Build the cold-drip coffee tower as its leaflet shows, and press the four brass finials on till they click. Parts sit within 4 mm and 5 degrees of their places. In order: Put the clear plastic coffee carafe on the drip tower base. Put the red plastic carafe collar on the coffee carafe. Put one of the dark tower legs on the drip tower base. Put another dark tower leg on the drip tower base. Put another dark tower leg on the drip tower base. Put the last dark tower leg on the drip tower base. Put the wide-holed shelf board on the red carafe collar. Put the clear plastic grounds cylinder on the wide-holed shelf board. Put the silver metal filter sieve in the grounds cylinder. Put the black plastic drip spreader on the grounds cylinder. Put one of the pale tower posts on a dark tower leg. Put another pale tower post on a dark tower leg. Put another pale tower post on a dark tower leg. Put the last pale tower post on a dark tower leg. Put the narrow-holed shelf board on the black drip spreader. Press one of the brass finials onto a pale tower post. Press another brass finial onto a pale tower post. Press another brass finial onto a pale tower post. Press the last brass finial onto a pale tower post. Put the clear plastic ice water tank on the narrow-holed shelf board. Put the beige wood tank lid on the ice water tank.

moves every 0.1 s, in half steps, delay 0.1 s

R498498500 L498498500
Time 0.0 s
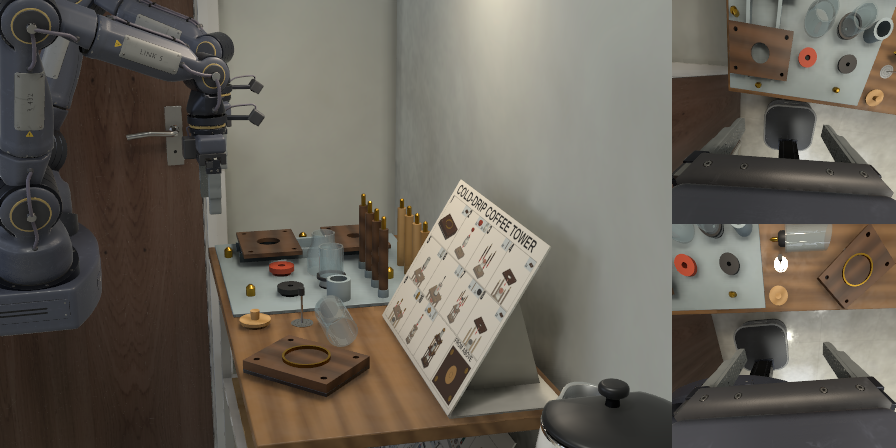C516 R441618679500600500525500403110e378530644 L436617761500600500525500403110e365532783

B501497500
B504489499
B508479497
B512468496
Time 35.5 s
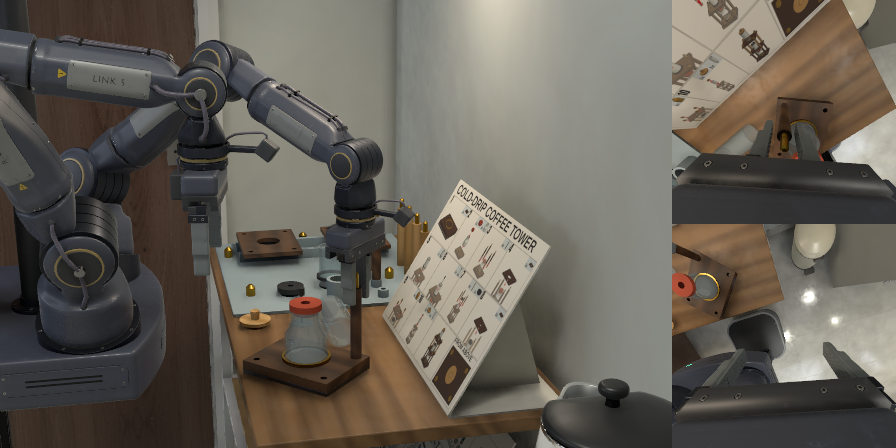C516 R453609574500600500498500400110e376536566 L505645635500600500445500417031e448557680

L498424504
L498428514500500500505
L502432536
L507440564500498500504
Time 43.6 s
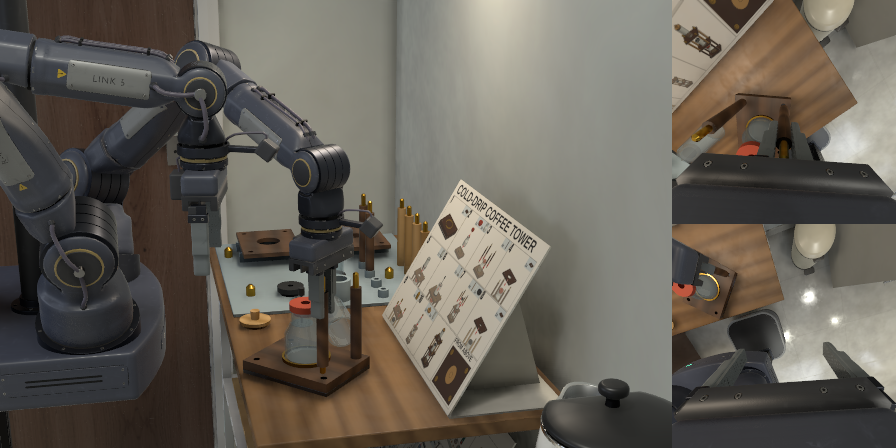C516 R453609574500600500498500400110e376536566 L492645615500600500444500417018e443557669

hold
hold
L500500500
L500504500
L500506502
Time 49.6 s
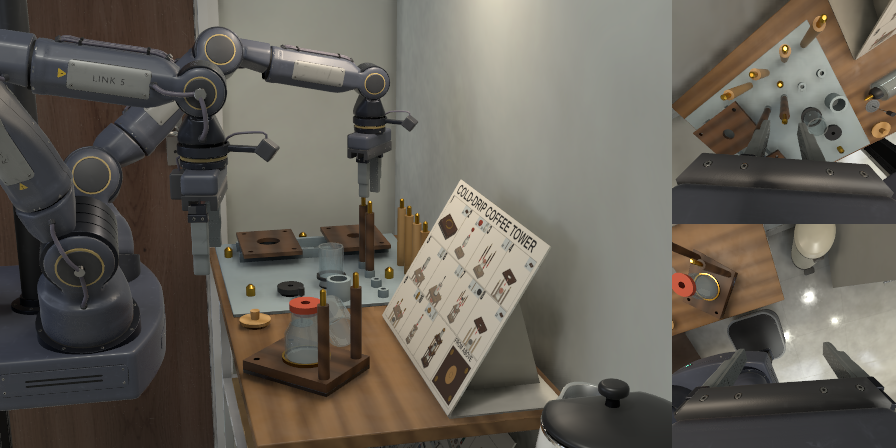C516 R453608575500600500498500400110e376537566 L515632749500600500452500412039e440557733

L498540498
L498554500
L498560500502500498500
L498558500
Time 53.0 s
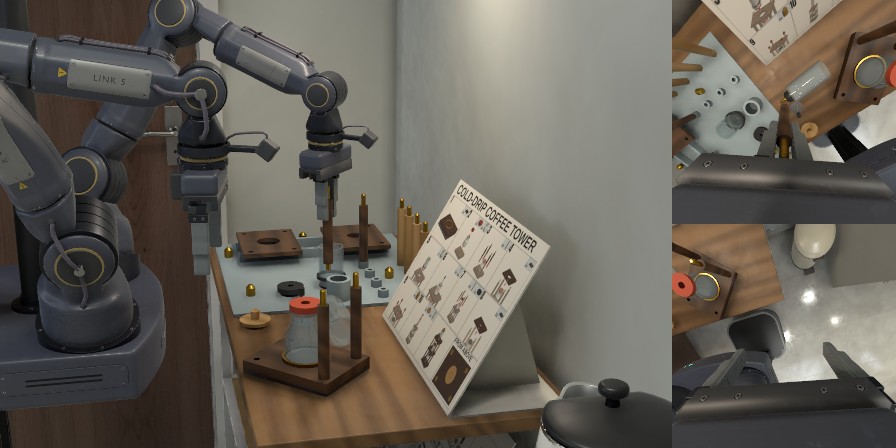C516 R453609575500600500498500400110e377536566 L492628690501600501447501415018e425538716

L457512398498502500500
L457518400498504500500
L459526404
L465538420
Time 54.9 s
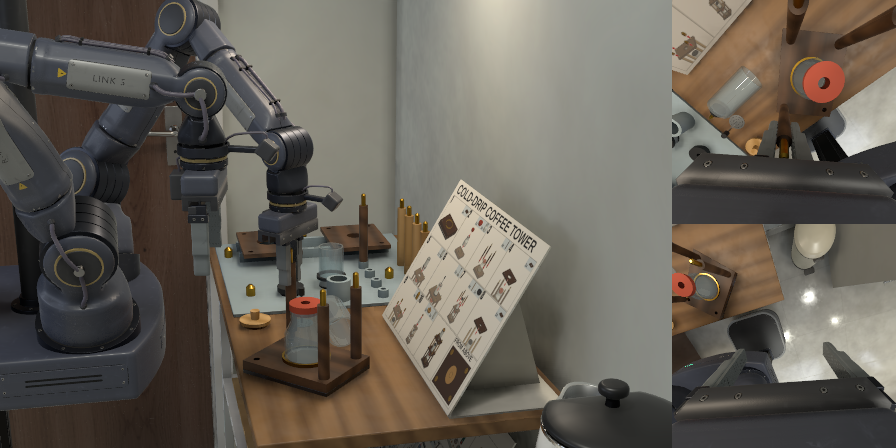C516 R453609574500600500498500400110e377536566 L477646654500600500445500417018e432540698

L496508502
L498510502
L498510502
L498508500
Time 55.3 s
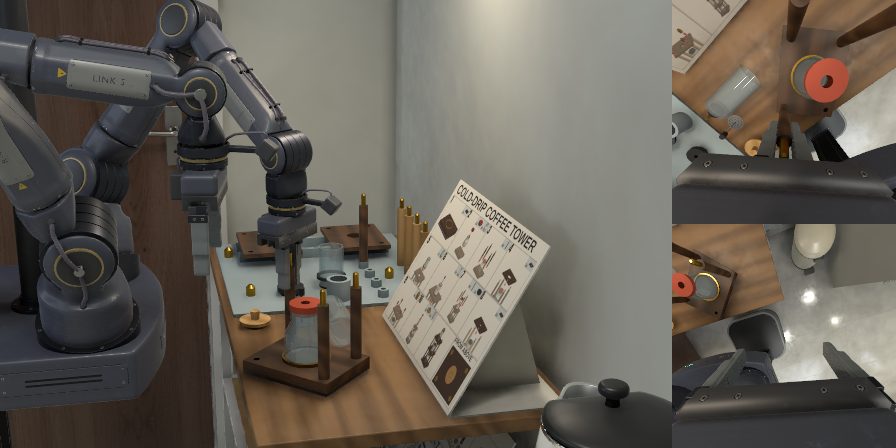C516 R453609574500600500498500400110e377536566 L477648654500600500445500417018e432541698

L498508500500500500500
L498510500
L498510502
hold
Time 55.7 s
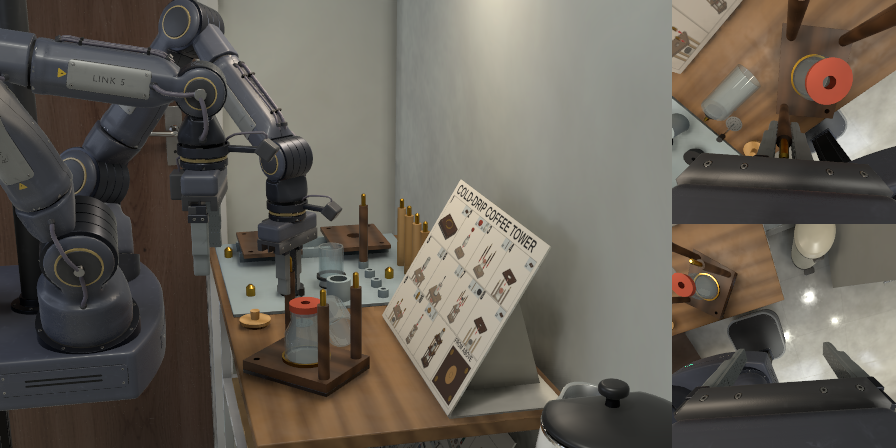C516 R453609574500600500498500400110e377536566 L477650654500600500445500417018e434541697

hold
L498500500500500500515
L498500500500500500513
hold
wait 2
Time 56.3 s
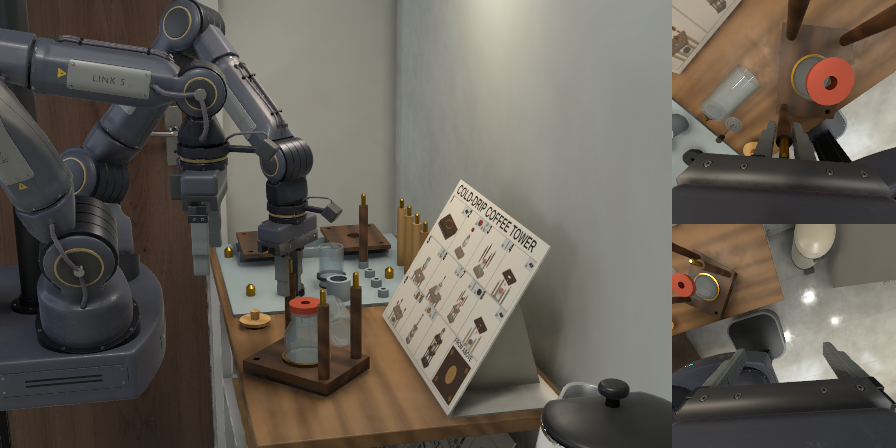C516 R453609574500600500498500400110e377536566 L477650654500600500445500417031e434542697

hold
L498496502
L498480502
L498460502
L498440500
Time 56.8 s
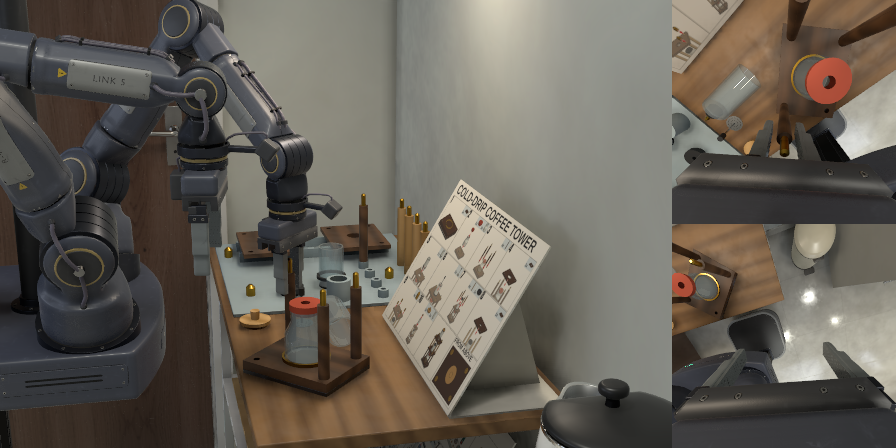C516 R453609574500600500498500400110e377536566 L477648654500600500445500417031e433541697

L498430502
L498428502
L500428504500500500504
L504436520
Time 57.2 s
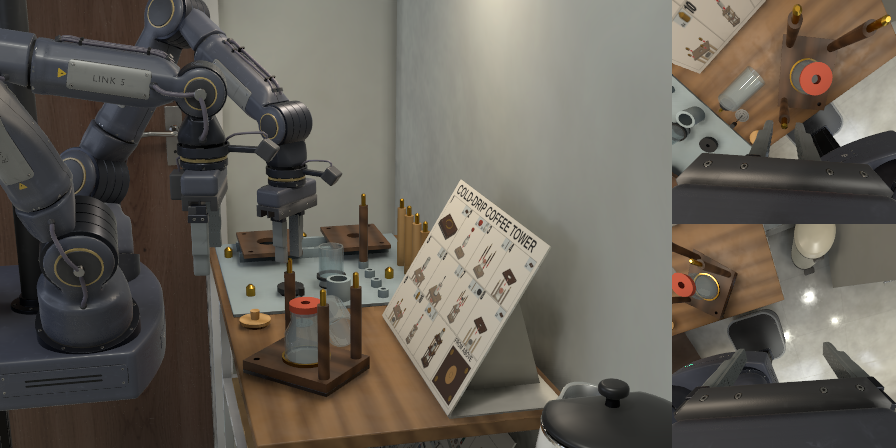C516 R453609574500600500498500400110e377536566 L477633654500600500445500417031e427537701

L510442540500498500503
L519450566
L527456586
L529466596500498500500
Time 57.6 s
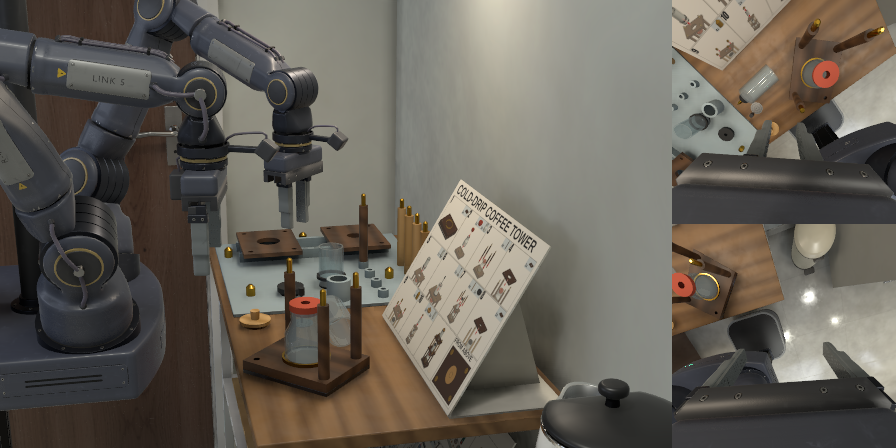C516 R453609574500600500498500400110e377536566 L480621665500600500445500416035e421534707

L529474600
L531480600502498500503
L533484602502498500505
L531488600500498500500
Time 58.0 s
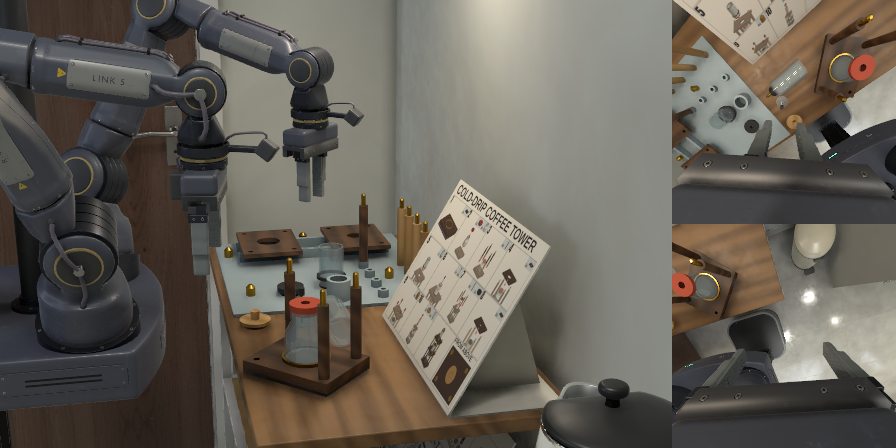C516 R453609575500600500498500400110e377536566 L487616686500600500446500416034e418534715

L529490602500496500500
L531492602
L531496602
L531500602500498500500
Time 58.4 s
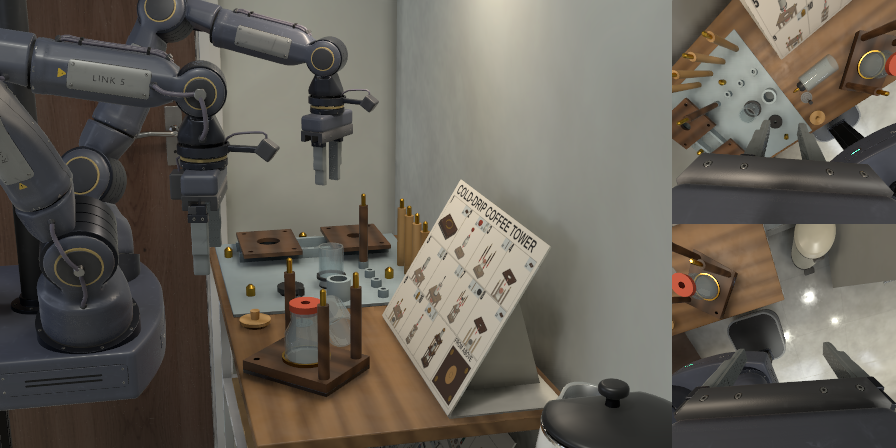C516 R453608575500600500498500400110e377536566 L495614708500600500448499415039e419536721

L531500600500496500500
L531504600
L531506602502498500500
L531510600
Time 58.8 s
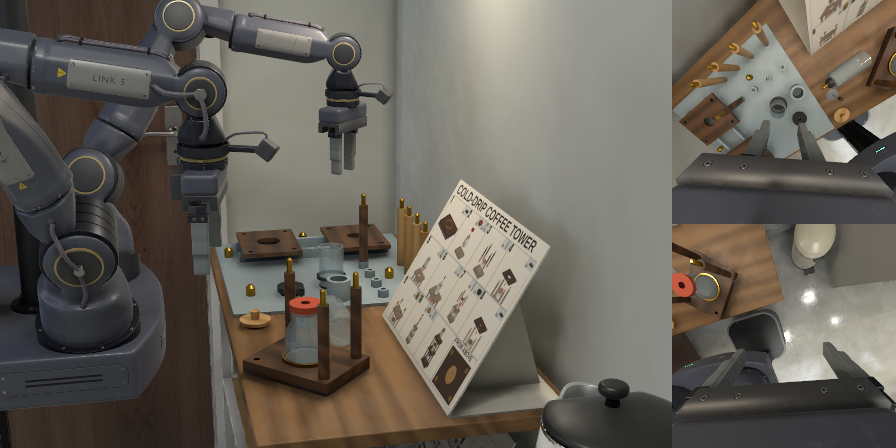C516 R453609575500600500498500400110e377536566 L502615730499600499449499414039e424541727

L531514602502498498500
L531522598500496498500
L529528590
L525538578
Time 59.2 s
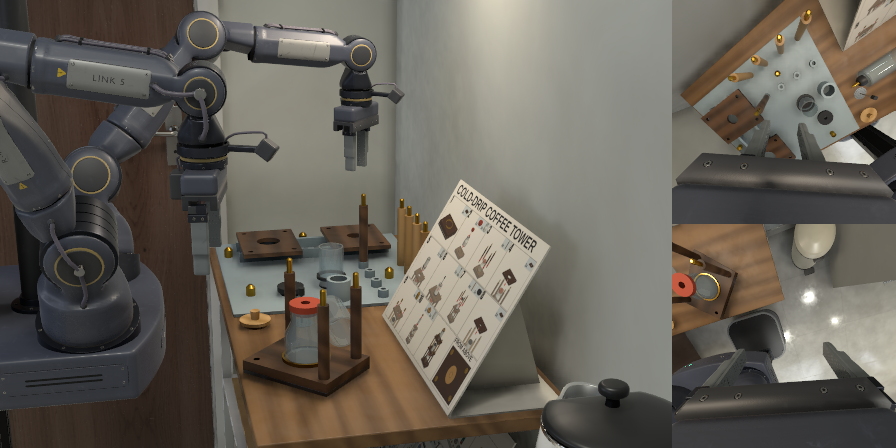C516 R453608575500600500498500400110e376536566 L509619752499600499451499413039e432550733

L517544562
L510544536
L502538514
L498526502
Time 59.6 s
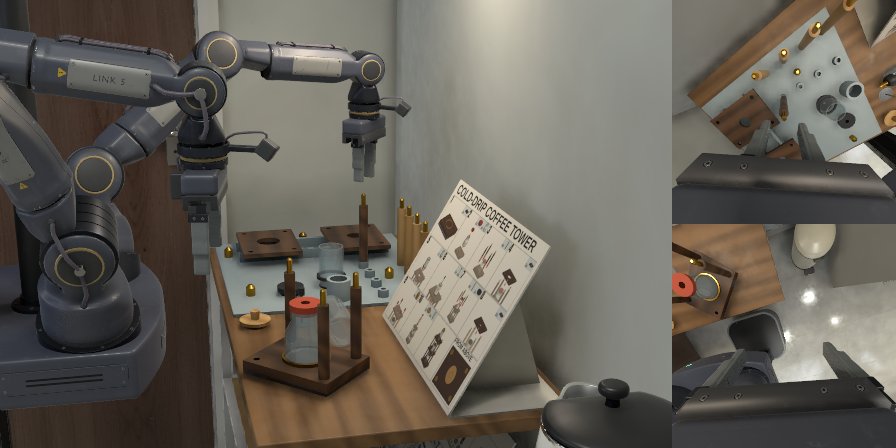C516 R453608575500600500498500400110e376536566 L512628763499600499451499413039e439560738

L498514498
L500506498
hold
L498498500
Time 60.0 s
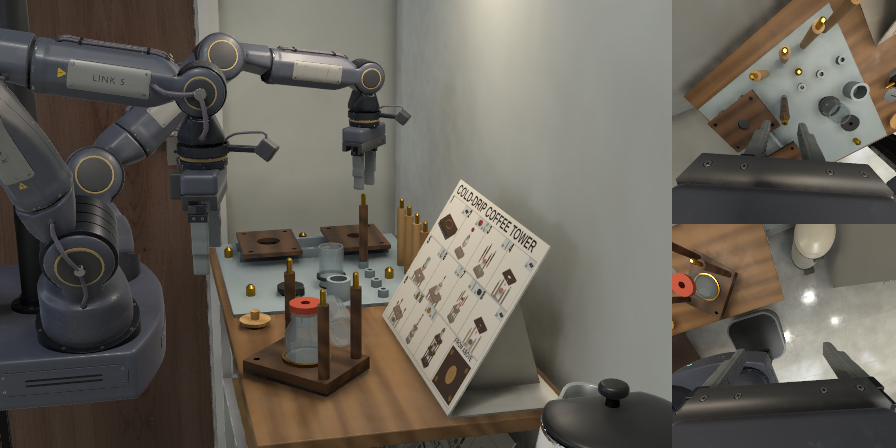C516 R453608575500600500498500400110e376536566 L513631763500600500451500413039e439560738

hold
L498502500
L498520500
L496538500500498500500
L496554500
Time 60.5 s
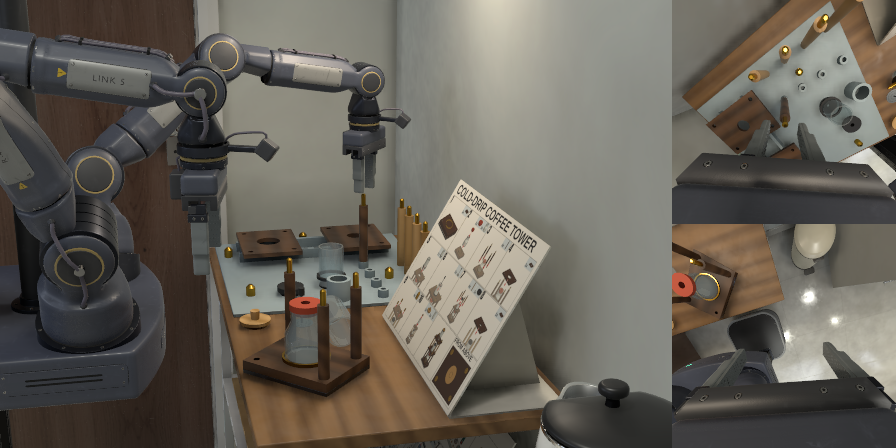C516 R453608575500600500498500400110e376536566 L512634763500600500451500413039e440561738

L498562500
L498560500
L498550498
L498532498
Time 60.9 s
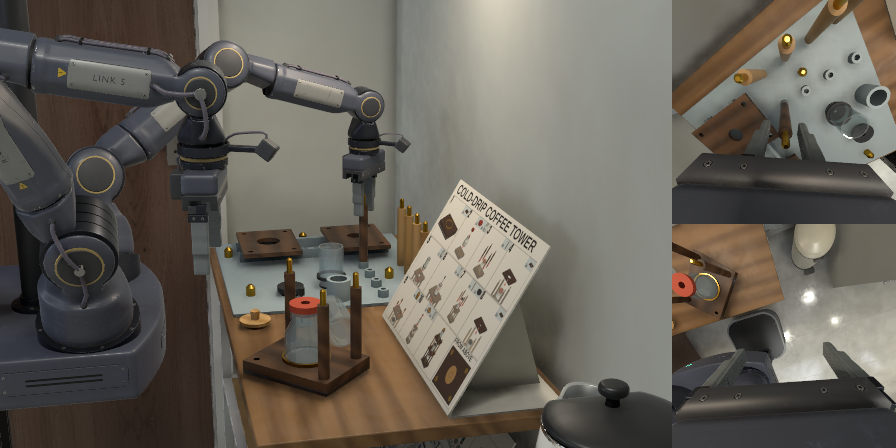C516 R453608575500600500498500400110e376536566 L512647763499600500452499412039e441564740

L498520500
hold
L498500500
L498498500502500498470
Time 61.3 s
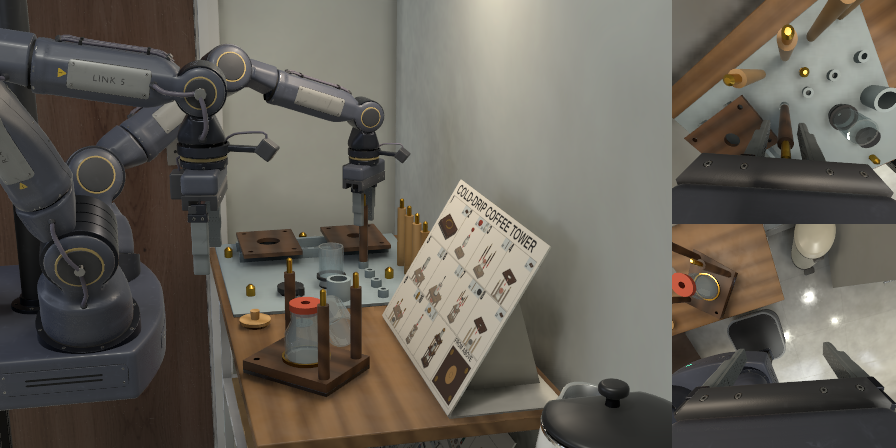C516 R453608575500600500498500400110e376536566 L512651763500600500452500412039e442566740

hold
L498498498500500500500
L498498498
hold
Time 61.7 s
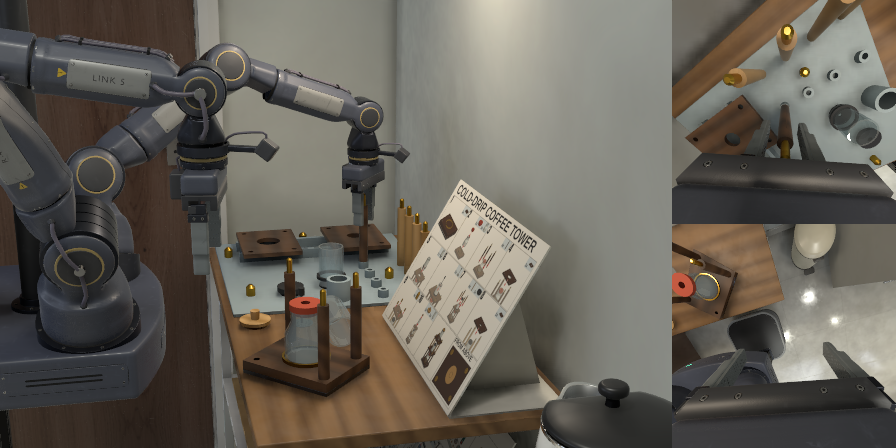C516 R453608575500600500498500400110e376536566 L512651763500600500452500412035e442566740

hold
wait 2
L498494500
L498480500
L498464500
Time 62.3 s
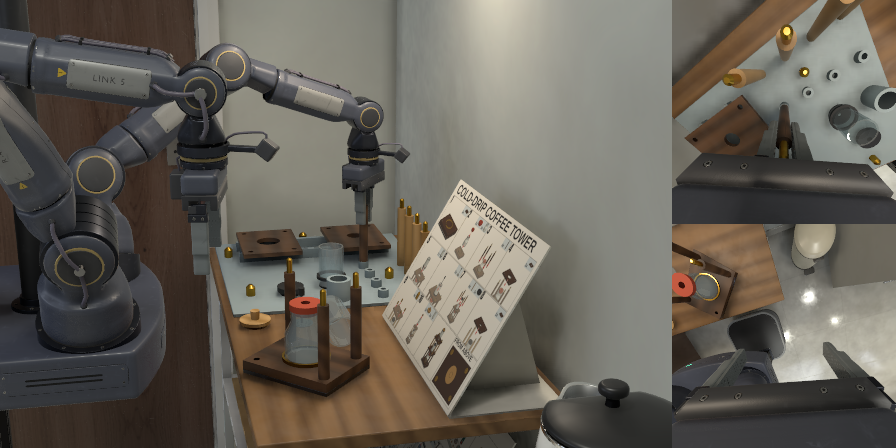C516 R453608575500600500498500400110e376536566 L512651763500600500452500412018e442566740

L496446496
L492434490
L480422474
L466418456500502500500
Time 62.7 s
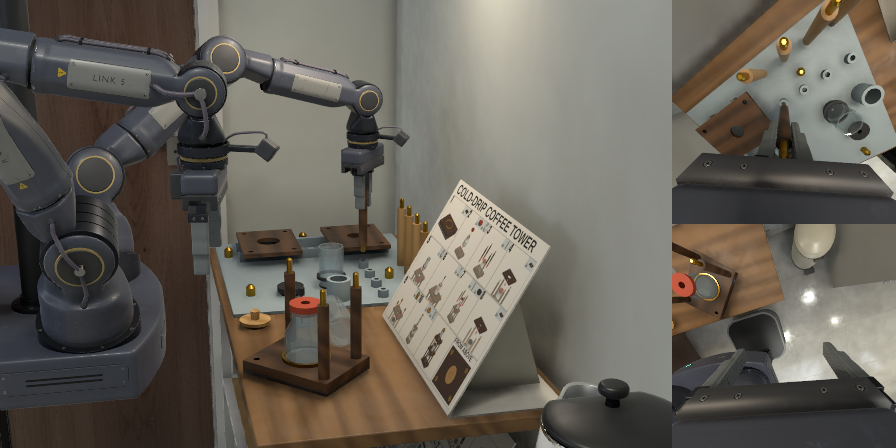C516 R453608575500600500498500400110e376536566 L512640762500600500452500412018e439561739

L455424436
L449440426
L445452417500502502500
L443462413
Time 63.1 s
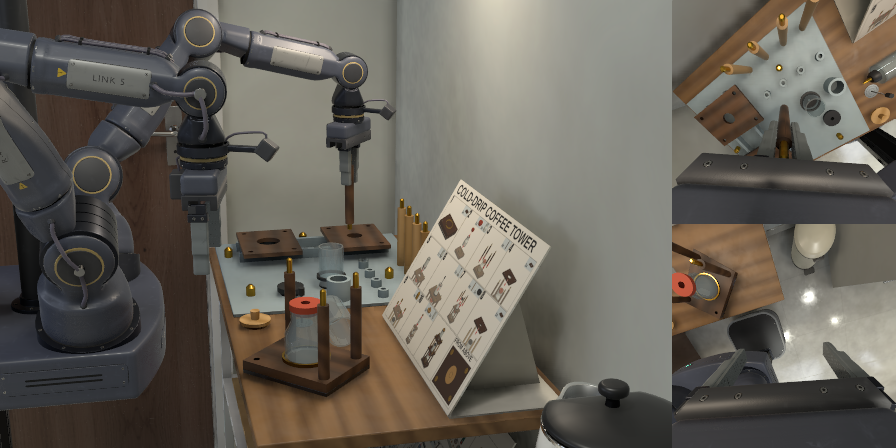C516 R453608575500600500498500400110e376536566 L503625750501600501451501413018e428547733

L443470407
L443474403498502500500
L445482403
L447486406
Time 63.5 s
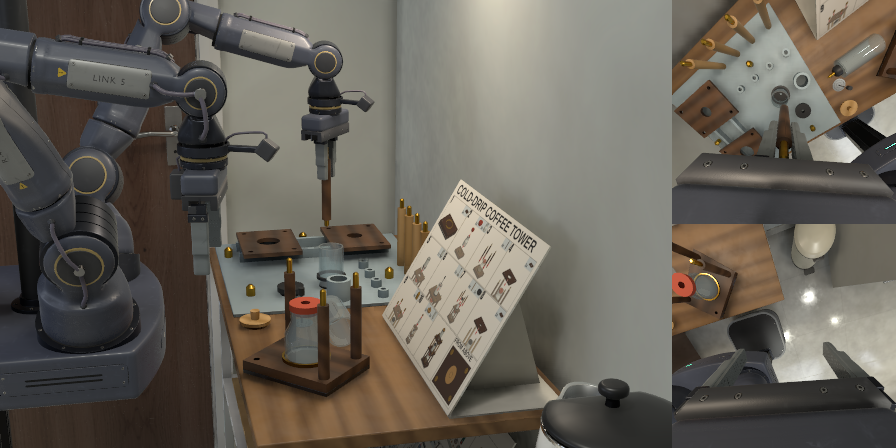C516 R453608575500600500498500400110e377536566 L491618730500600501450501413018e416537728

L449490404500502502500
L449494400500504500500
L451498398
L455500400
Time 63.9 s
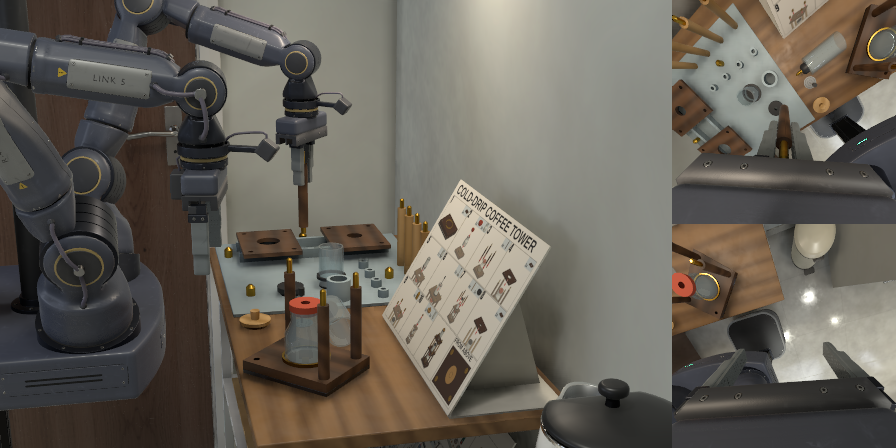C516 R453608575500600500498500400110e377536566 L480616709500600501449501414018e407533724

L457504398498502502500
L459508396
L463512398500502500500
L467516398500502500500
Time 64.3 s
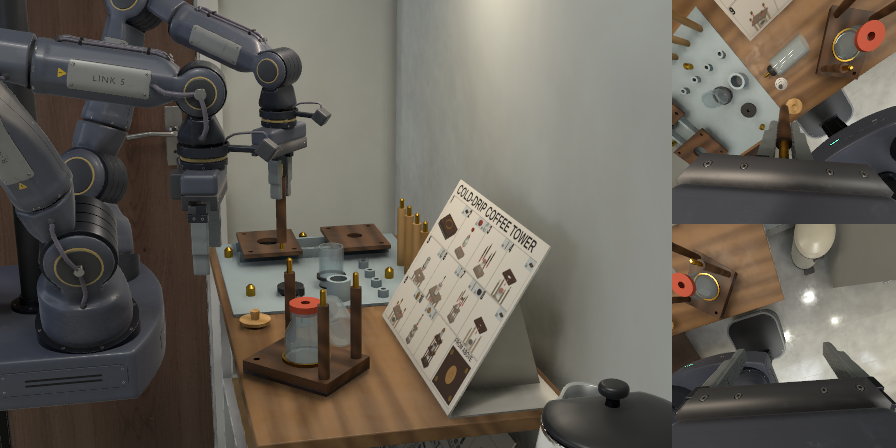C516 R453608575500600500498500400110e377536566 L471617687500600501448500415018e406531720

L471520398498504500500
L473524398
L477528398
L483534398
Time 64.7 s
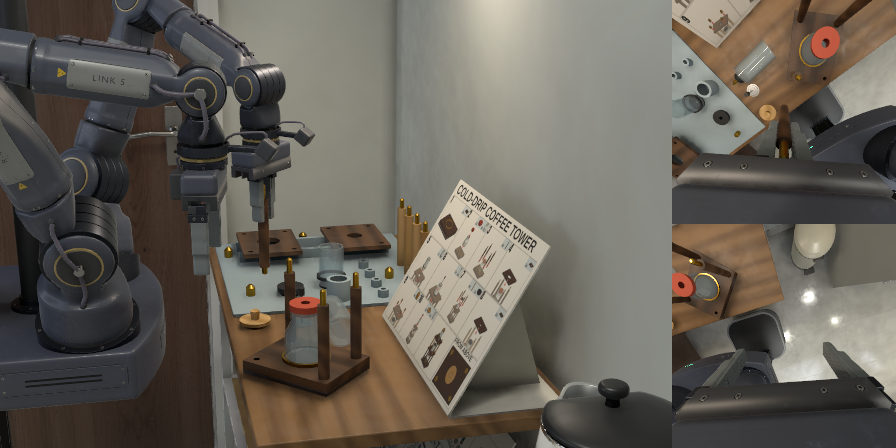C516 R453609575500600500498500400110e377536566 L465622664500600501446501416018e412531712

L491542400500502500500
L499548408
L503558422498502500500
L507562438
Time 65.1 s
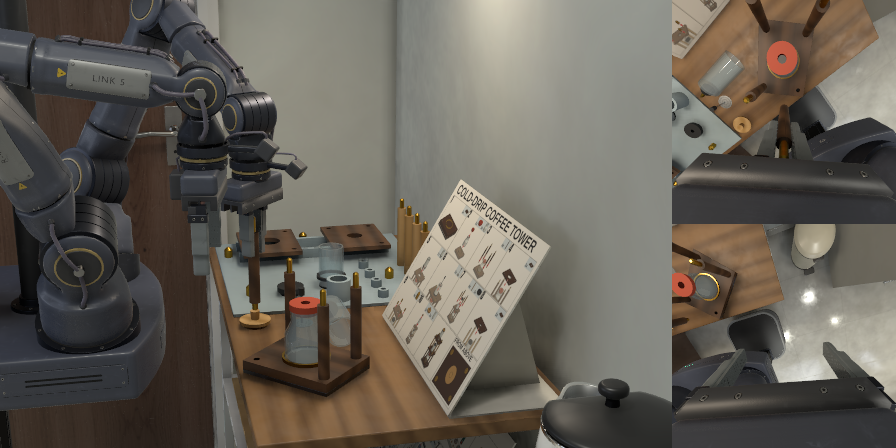C516 R453609574500600500498500400110e377536566 L463631643500600501445501416018e422534697

L506556466
L502544488
L500526500
L498514502
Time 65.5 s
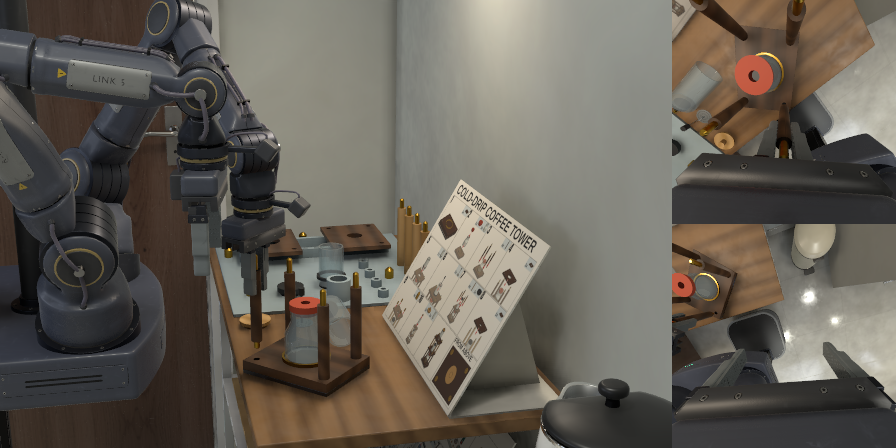C516 R453609574500600500498500400110e377536566 L464643634500600500445500417018e430540688

L498506502
hold
L498500504
hold
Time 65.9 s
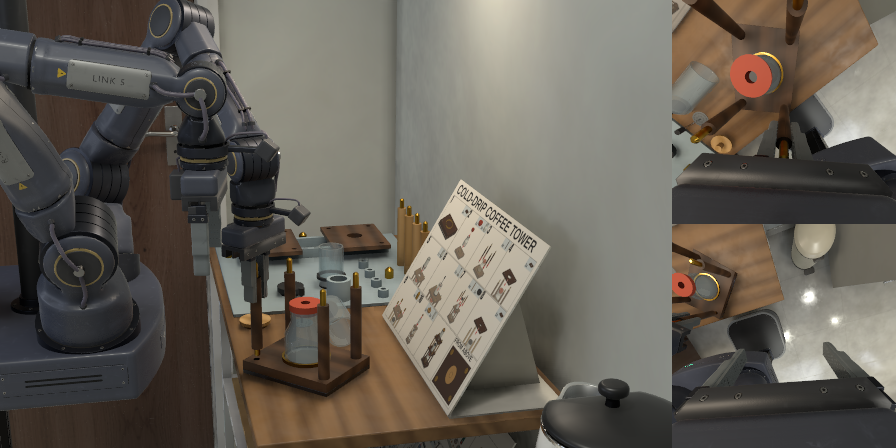C516 R453609574500600500498500400110e377536566 L464645633500600500445500417018e431540687

hold
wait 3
L496500502
L496504502
L496506502
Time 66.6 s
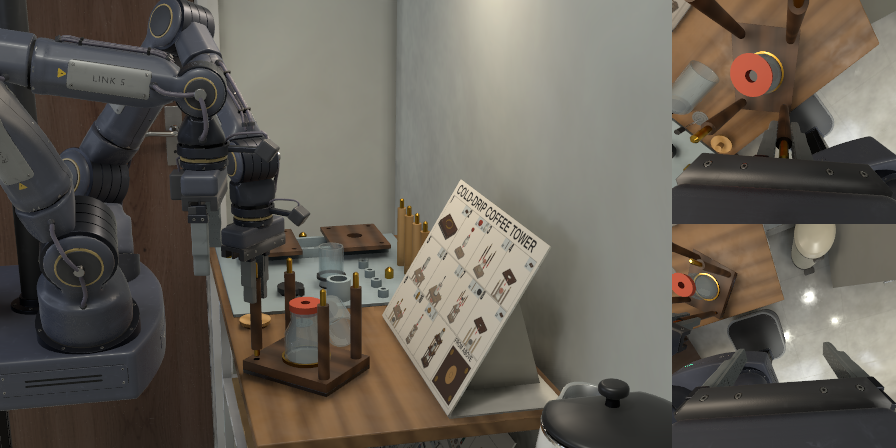C516 R453609574500600500498500400110e377536566 L464646634500600500445500417018e431540687

L498508502
L498510502500500498500
L498510502
L498508502
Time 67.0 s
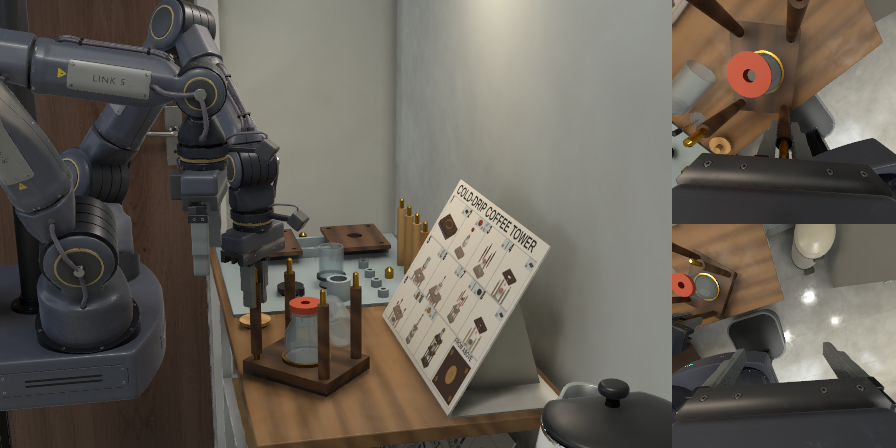C516 R453609574500600500498500400110e377536566 L464648634500600500445501417018e431541686

L498508502
L498510502
L498510502
hold
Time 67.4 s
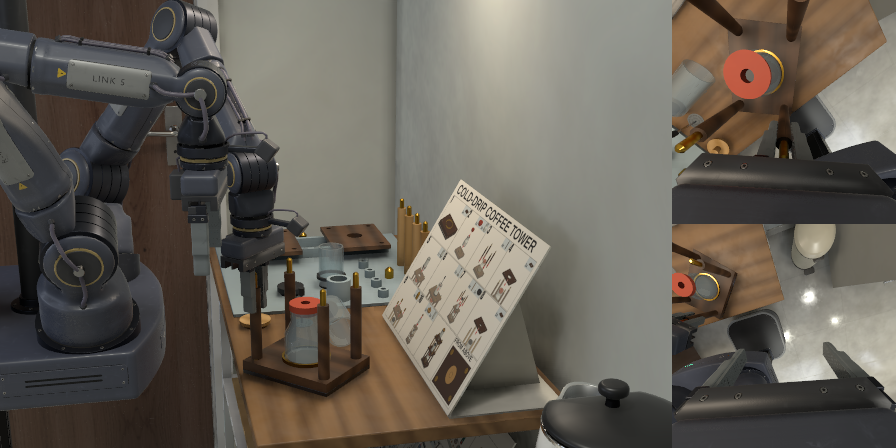C516 R453609574500600500498500400110e377536566 L464650634500600500445501417018e432541685

hold
hold
hold
L498500502500500500514
L498500502500500500513
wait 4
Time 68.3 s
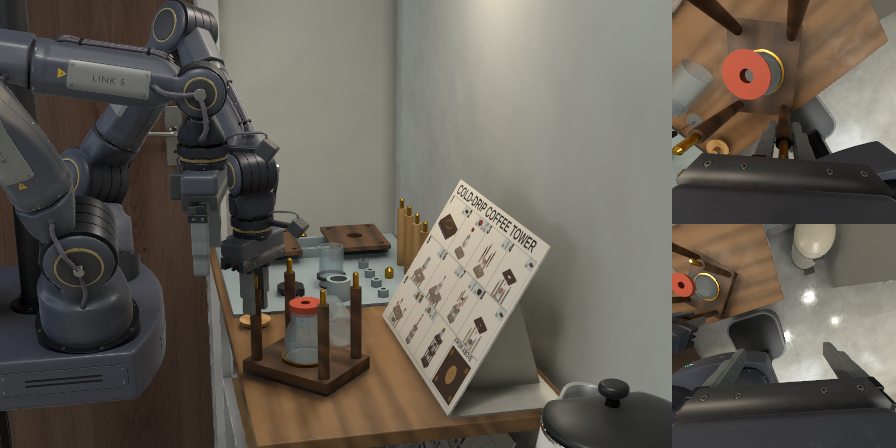C516 R453609574500600500498500400110e377536566 L464651634500600500445500417029e432542685

L498488500
L498468500
L498446502
L498430502
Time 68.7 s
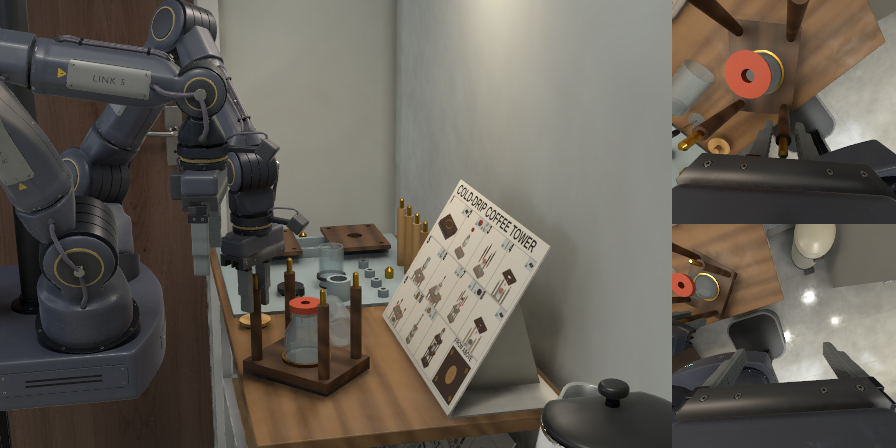C516 R453609574500600500498500400110e377536566 L464648634500600500445501417031e431541686

L498426502
L498432502
L500442514500502500503
L502450536500504500500
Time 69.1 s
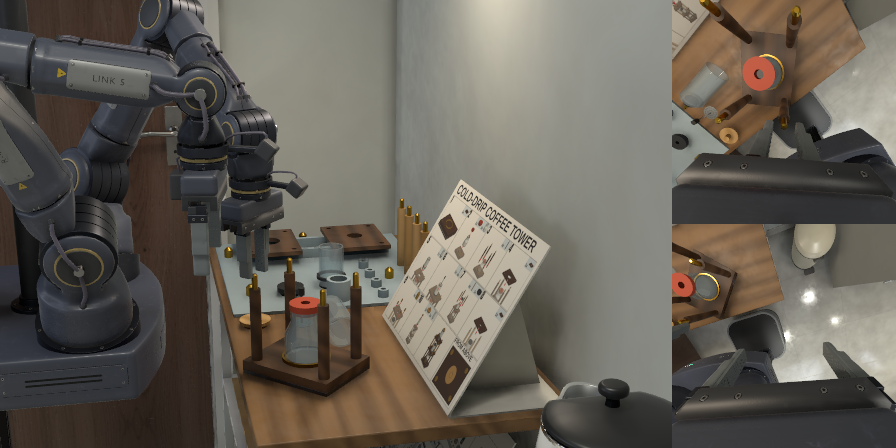C516 R453609574500600500498500400110e377536566 L464633634500600500445500417031e425536691

L501462564500508500507
L501478590500510500500
L501488610500512500510
L503496612500512502500
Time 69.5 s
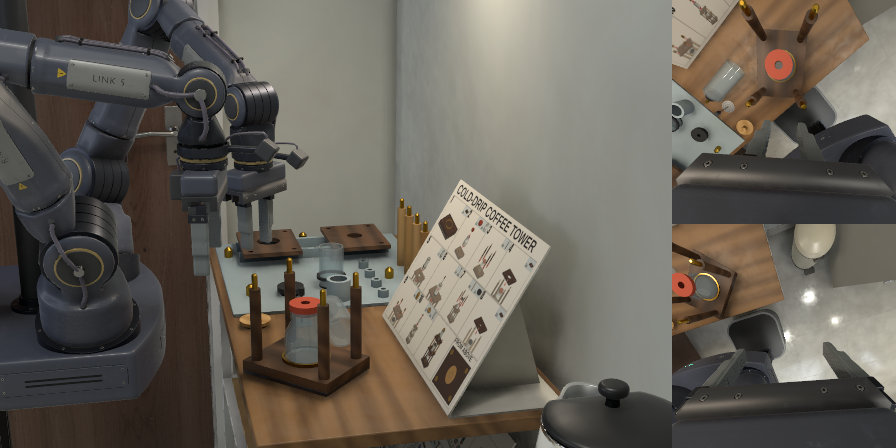C516 R453609574500600500498500400110e377536566 L464625647501600500440500420038e419533702

L503502612502514502504
L503508612502514500500
L503510612500516500504
L503512610500516500500
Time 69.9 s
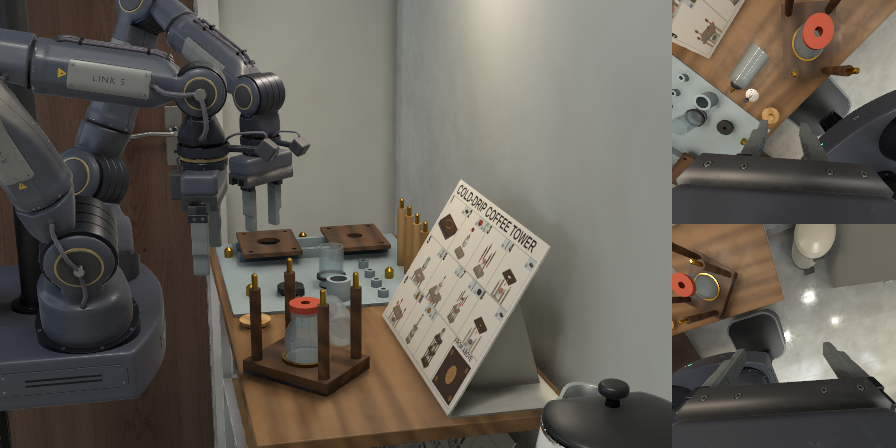C516 R453609574500600500498500400110e377536566 L465625671500600500432500426045e411531715

L503514610502516500504
L503514608502518500500
L503516612500518500500
L503518610500518500500
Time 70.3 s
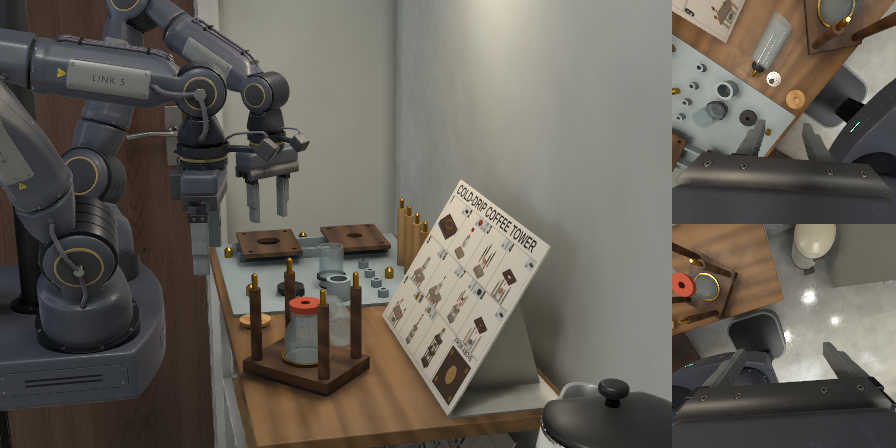C516 R453608575500600500498500400110e377536566 L466628695500600500424500436053e404532724

L505520610500520500500
L505520608502520498500
L503524612502518498505
L503524608500518500500
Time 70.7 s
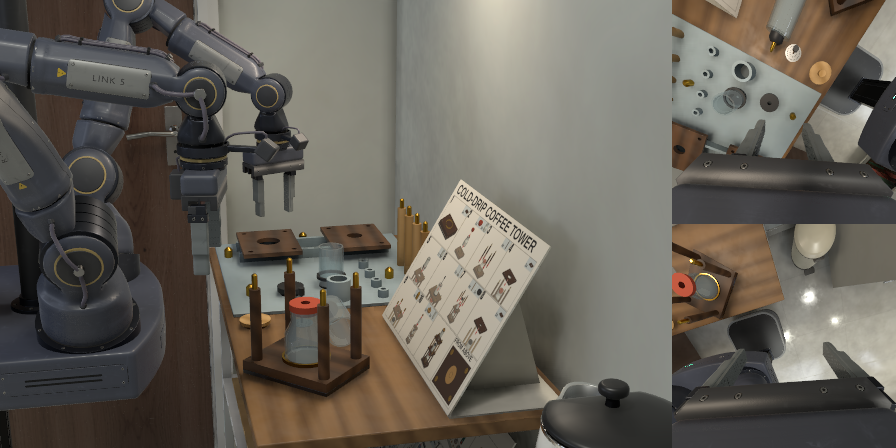C516 R453608575500600500498500400110e377536566 L467633719500600500415500447053e402533729

L503526610500518500500
L503528608502518500500
L503528604502518500497
L503530608500518500500
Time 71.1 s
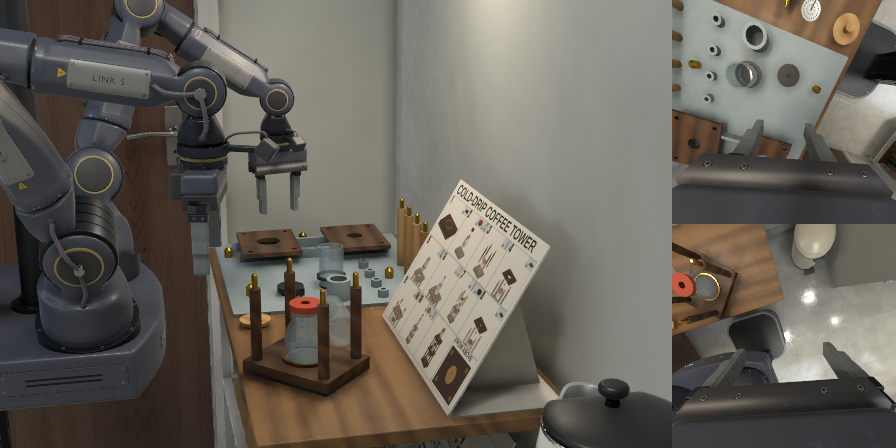C516 R453608575500600500498500400110e377536566 L468639742500600500409500459058e404536734

L503532604500516500500
L503536604502514498500
L503538602502514498500
L503542600500514500500
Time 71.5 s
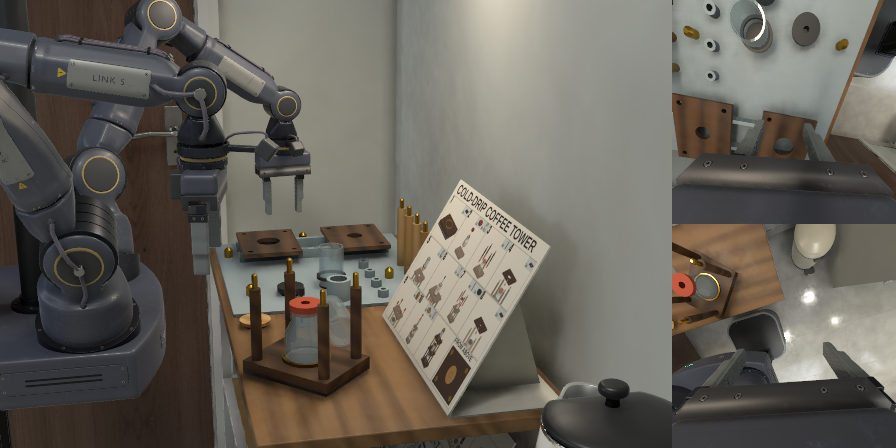C516 R453608575500600500498500400110e377536566 L469646766500600500404500470055e410543743

L503550594500512500500
L503554580502510498500
L501552556502506498500
L500548528502504500500
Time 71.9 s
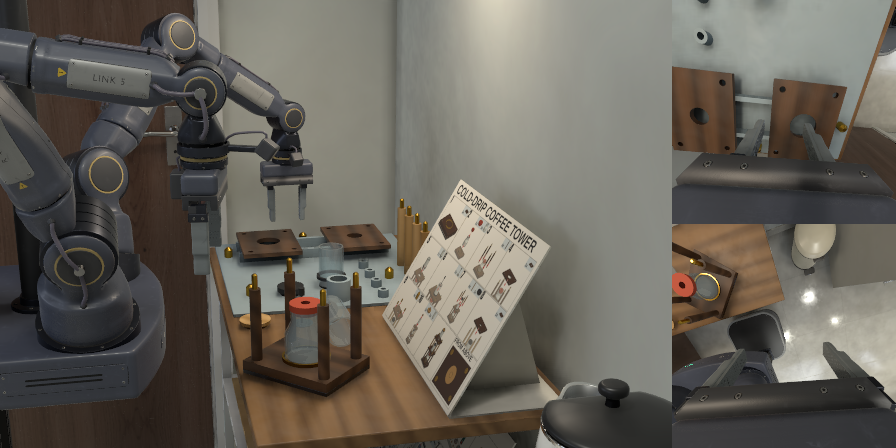C516 R453608575500600500498500400110e377536566 L470657786500600499402500479055e415553752

L500536508
L500520502
L498510500
L498502498
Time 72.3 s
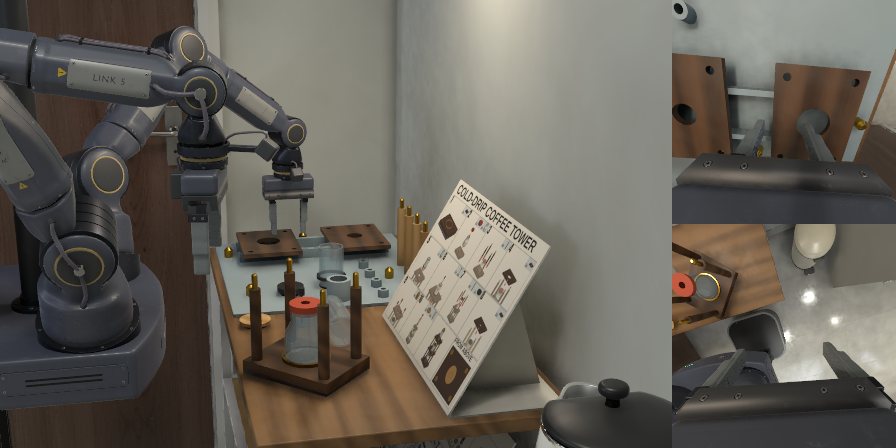C516 R453608575500600500498500400110e377536566 L470665790499600500402499481055e419559756

hold
hold
hold
hold
L498510498
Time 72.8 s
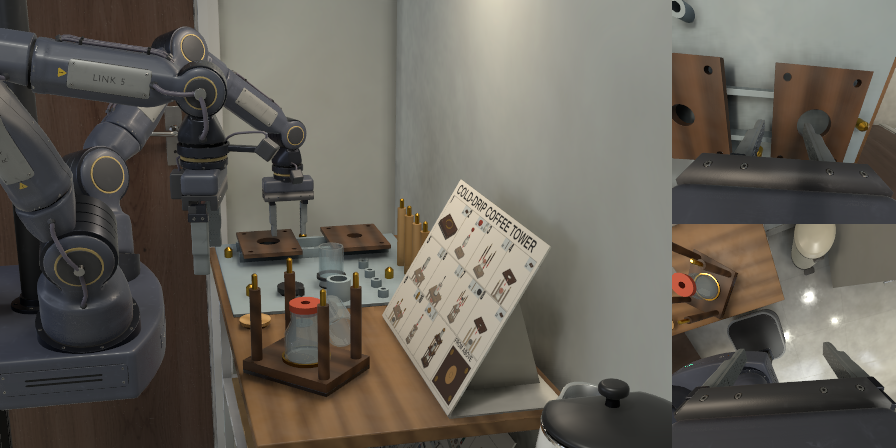C516 R453608575500600500498500400110e377536566 L470666790500600500402500481055e419559756

L496524498
L496528498
L498522498500500498500
L498514498
